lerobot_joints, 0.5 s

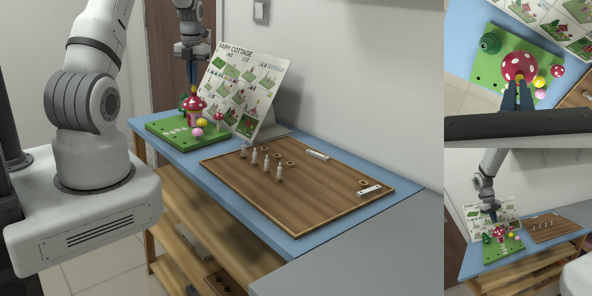R joints -38 36 90 0 53 5, 525 362 992, 1 1 -100, 54 -84 0, 5. Torso joints 537. Base. Camera -125 -709 1342, 53 73 -44, 81 -58 1
{"j1.pos": -37.9, "j2.pos": 36.4, "j3.pos": 90.4, "j4.pos": 0.1, "j5.pos": 52.6, "j6.pos": 5.1, "grip.pos": 5, "t1.pos": 537.1, "forward.pos": 0.0, "left.pos": 0.0, "turn_left.pos": 0.0}

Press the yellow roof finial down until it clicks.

{"j1.pos": -37.9, "j2.pos": 36.8, "j3.pos": 90.5, "j4.pos": 0.1, "j5.pos": 52.2, "j6.pos": 5.1, "grip.pos": 0, "t1.pos": 537.1, "forward.pos": 0.2, "left.pos": 0.0, "turn_left.pos": 0.0}
